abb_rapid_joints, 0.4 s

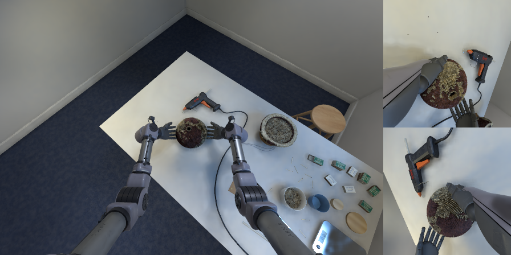R joints 19 -3 60 47 -61 75, 552 -66 865, 20 97 -11, 30 -17 -94, 32, tips 55 104 75, 30 143 97, 5 159 95, -21 150 90, -44 121 88. L joints 18 -3 61 46 -61 75, 552 66 866, 20 -97 -11, -30 -17 94, 32, tips 55 -104 74, 30 -143 97, 5 -159 94, -21 -151 89, -44 -120 88. Torso joints 689. Base. Head 0 68. Camera 217 0 1697, 37 0 -93, 0 -100 0
T_ROB_R: MoveAbsJ [18.7,-3.0,60.0,46.7,-61.4,74.6], vmax, fine, tool0;
T_ROB_R: g_MoveTo 31.9;
T_ROB_R: Set_thumb [55.4,103.9,74.6];
T_ROB_R: Set_index [30.3,143.0,96.7];
T_ROB_R: Set_middle [5.0,158.6,95.0];
T_ROB_R: Set_ring [-20.8,150.3,90.0];
T_ROB_R: Set_little [-43.9,120.5,87.6];
T_ROB_L: MoveAbsJ [18.3,-3.1,60.8,46.3,-61.4,74.9], vmax, fine, tool0;
T_ROB_L: g_MoveTo 32.0;
T_ROB_L: Set_thumb [55.0,-104.2,74.1];
T_ROB_L: Set_index [30.3,-143.0,97.1];
T_ROB_L: Set_middle [5.0,-159.3,94.1];
T_ROB_L: Set_ring [-20.9,-151.1,88.9];
T_ROB_L: Set_little [-43.9,-120.4,87.7];
Set_torso [689.5];
Set_base [0.0,0.0,0.0];
Set_head [-0.1,68.1];

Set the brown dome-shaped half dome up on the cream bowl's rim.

T_ROB_R: MoveAbsJ [18.2,-3.0,62.0,50.1,-63.4,75.4], vmax, fine, tool0;
T_ROB_R: g_MoveTo 16.9;
T_ROB_R: Set_thumb [55.6,104.5,74.8];
T_ROB_R: Set_index [30.5,143.0,96.6];
T_ROB_R: Set_middle [5.0,145.9,109.7];
T_ROB_R: Set_ring [-19.7,139.5,101.8];
T_ROB_R: Set_little [-43.9,120.6,86.5];
T_ROB_L: MoveAbsJ [17.9,-3.1,62.3,49.9,-63.1,75.3], vmax, fine, tool0;
T_ROB_L: g_MoveTo 16.9;
T_ROB_L: Set_thumb [55.1,-104.1,74.0];
T_ROB_L: Set_index [30.4,-143.1,97.0];
T_ROB_L: Set_middle [5.0,-149.1,106.3];
T_ROB_L: Set_ring [-19.9,-139.6,103.5];
T_ROB_L: Set_little [-44.5,-121.9,85.8];
Set_base [0.1,-0.1,0.0];
